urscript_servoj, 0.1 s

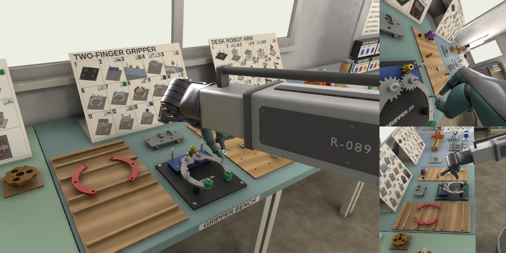R joints -13 78 90 -46 -88 74, 601 -18 82, -29 -24 -93, 47 -88 8, 0, tips 16 36 122, 16 60 122, 6 33 76, -8 30 69, -17 31 61. Torso joints 637. Base. Camera 83 401 510, 75 -45 -48, -49 -87 5
servoj([-0.2196, 1.3639, 0.090, -0.7986, -1.5328, 1.2855])
rq_move(255)
set_thumb([0.016, 0.036, 0.122])
set_index([0.016, 0.060, 0.122])
set_middle([0.006, 0.033, 0.076])
set_ring([-0.008, 0.030, 0.069])
set_little([-0.017, 0.031, 0.061])
set_torso([0.637])
set_base([0.000, 0.000, 0.0000])

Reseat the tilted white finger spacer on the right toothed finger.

servoj([-0.2378, 1.3473, 0.093, -0.8601, -1.5087, 1.0974])
rq_move(254)
set_thumb([0.017, 0.045, 0.119])
set_index([0.017, 0.053, 0.120])
set_middle([0.007, 0.032, 0.072])
set_ring([-0.008, 0.029, 0.065])
set_little([-0.016, 0.031, 0.058])
